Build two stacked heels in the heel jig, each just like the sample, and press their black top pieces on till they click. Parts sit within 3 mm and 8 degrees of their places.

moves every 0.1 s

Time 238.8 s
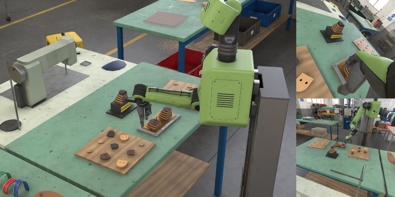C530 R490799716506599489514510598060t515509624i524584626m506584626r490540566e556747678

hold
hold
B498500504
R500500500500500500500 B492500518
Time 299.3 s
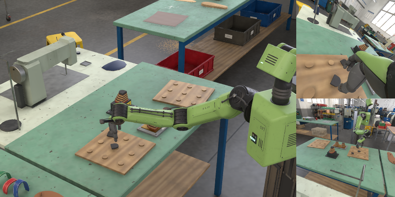C530 R456801686500600504476496597049t515514625i524579625m506579626r490540566e535767668

R499523502
R499509501500500500500
hold
hold
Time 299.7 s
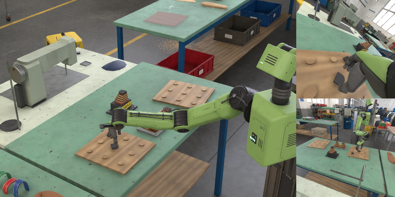C530 R455807686501600503476498597049t515514625i524579625m506579626r490540566e535769667

hold
hold
R500509500500499500500
R500517500
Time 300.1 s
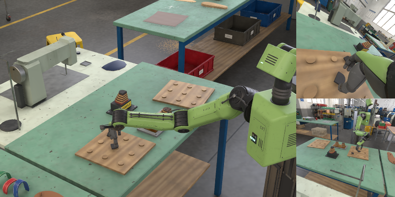C530 R455810687501600503475498597049t515514625i524579625m506579626r490540566e536769667

R500518499499500501500
R499513499
R500507499
hold
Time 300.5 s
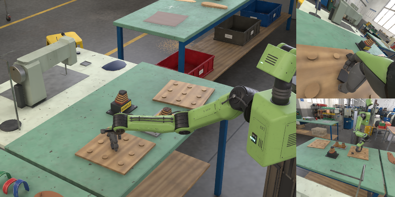C530 R455815686500600502475498597049t515514625i524579625m506579626r490540566e536771666

R500500500
hold
Rt500505500i500496500m500495500
Ri500495500
Rt500505500i500495500m500495500
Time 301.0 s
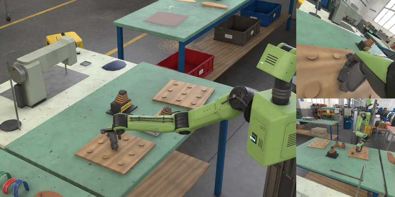C530 R455815686500600502475498597041t515518625i524575625m506574626r490540566e536771666

Rt500505500i500495500m500495500
Rt500505500i500495500m500495500
Rt500505500i500495500m500494500
Rt500502500i500495500m500494500
Ri500499500m500499500
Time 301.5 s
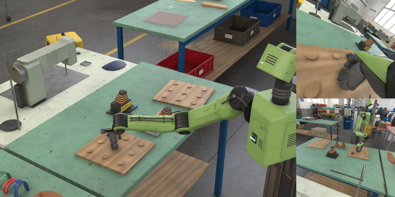C530 R455815687500600502475498597032t515522625i524569626m506568626r490540566e536771666

Rt500508498i500498499m500498498r500500499
Rt501514497i499496499m500496498r500500497
R500497499t501516496i499493498m500493497
R500482499501500500500r500500497
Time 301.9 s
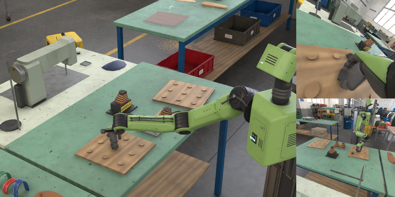C530 R455814686500600502475498597030t515524624i524570625m506569625r490540563e536771666

R499464500502500500500i499492498m500492498r500500497
R500451500502500499500
R501449500r500500497
R501467499
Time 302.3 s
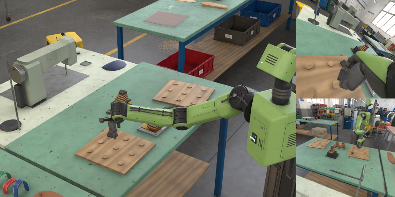C530 R455796686500600504475496597030t515524624i523569625m507568625r490540560e534765668

R501489500500501500500r500501497
hold
hold
R500500500r500501499
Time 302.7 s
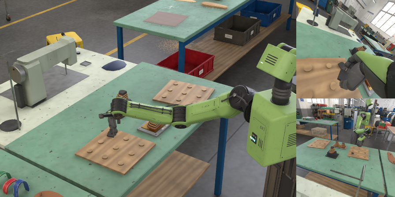C530 R455793686500600504476496597030t515524624i523569625m507568625r490541557e533764669

hold
B500500498
Rr499501499 B499500491
B497500481
B496500470
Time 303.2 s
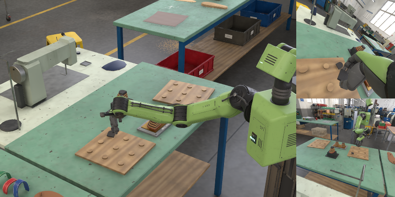C530 R458793691501600505479496598030t515524624i523569625m507568625r489543556e535764671

R501499502 B495500461
B493500452
B492500444
R501500500500500500500 B492500437
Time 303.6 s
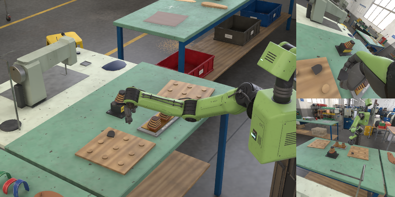C530 R475793715501600504492496600030t515524624i523569625m507568625r489543556e549764684

B491501431
R501500500 B490501426
B489501423
R501499500 B489501420
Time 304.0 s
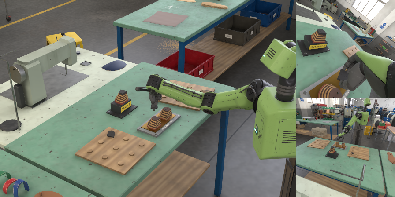C530 R509793746502600504514496599030t515524624i523569625m507568625r489543556e574764700

B489501419
B489501420
B489501422
B490501425
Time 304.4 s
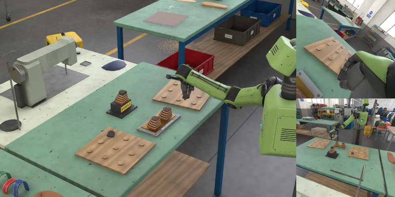C530 R553793772503600503538496593030t515524624i523569625m507568625r489543556e605764711

B491501429
B491501434
B492501440
B493501448
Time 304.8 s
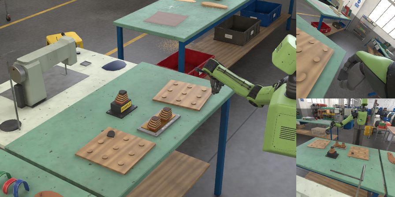C530 R594793784504600503556496583030t515524624i523569625m507568625r489543556e633764715

Rt502514497m499492497 B494500457
R499500499 B495500466
B497500475
R499500499 B498500485
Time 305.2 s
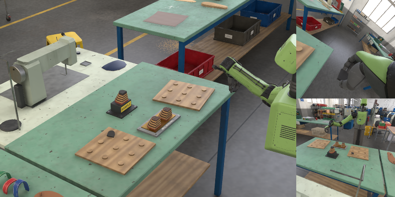C530 R616793787504600502564496577030t516524624i523569625m506567625r489543556e647764714

R498500499 B501500495
B509500505
B521501514
B534501522
